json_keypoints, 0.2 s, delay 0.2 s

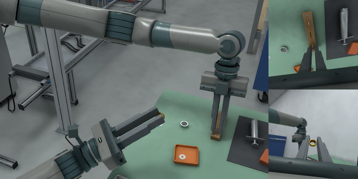R 632 317 175, 55 74 38, 80 -60 1, 24. L 735 518 38, 9 -23 -97, 98 17 5, 11. Camera 931 -216 691, -46 67 -58, 83 56 -1
{"right": {"points": [565.7, 227.8, 129.5, 614.5, 329.9, 175.1, 649.8, 303.4, 175.5]}, "left": {"points": [724.0, 545.4, 154.4, 750.4, 520.4, 39.0, 719.7, 515.0, 37.3]}}

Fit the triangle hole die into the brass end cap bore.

{"right": {"points": [565.4, 230.2, 129.0, 617.8, 327.6, 179.4, 648.2, 303.7, 179.1]}, "left": {"points": [723.8, 544.5, 152.4, 750.2, 519.7, 36.9, 719.6, 514.3, 35.3]}}
